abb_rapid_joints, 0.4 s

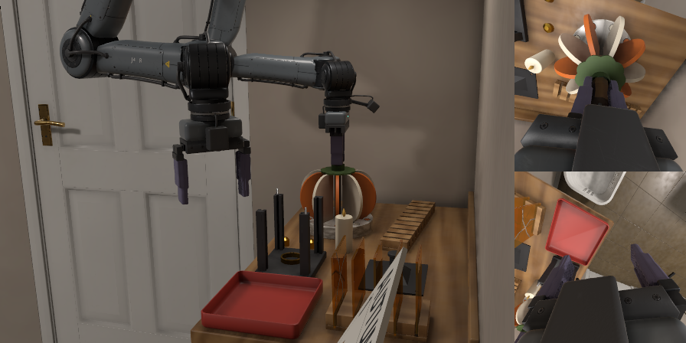R joints -39 -8 13 131 49 -92 -13, 160 -350 1050, 0 0 -100, -78 -62 0, 94. L joints -22 -3 12 112 -69 -88 -119, 258 230 988, 0 0 -100, -6 100 0, 27. Torso joints 716. Base. Camera 542 -1247 1310, -31 92 -23, 95 31 -3
T_ROB_R: MoveAbsJ [-39.0,-8.0,12.8,131.3,49.3,-92.3,-12.6], vmax, fine, tool0;
T_ROB_R: g_MoveTo 94.0;
T_ROB_L: MoveAbsJ [-22.4,-2.6,11.6,111.8,-69.2,-87.7,-119.0], vmax, fine, tool0;
T_ROB_L: g_MoveTo 27.0;
Set_torso [716.1];
Set_base [0.0,0.0,0.0];

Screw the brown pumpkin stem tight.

T_ROB_R: MoveAbsJ [-39.0,-8.0,12.7,131.3,49.3,-92.3,-12.6], vmax, fine, tool0;
T_ROB_L: MoveAbsJ [-22.4,-2.3,11.5,111.6,-69.1,-87.4,-118.9], vmax, fine, tool0;
T_ROB_L: g_MoveTo 50.0;
